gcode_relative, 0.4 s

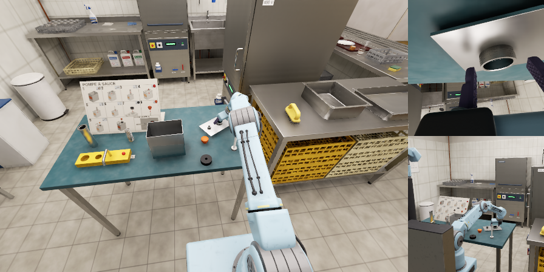R 831 -58 891, 42 26 -87, -52 85 1, 65. Base. Camera 21 173 1548, 71 -9 -70, -13 -99 0

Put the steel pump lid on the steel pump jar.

G91 G1 X1.8 Y5.7 Z-9.9 A-0.3 B0.3 C0.1 S55.0
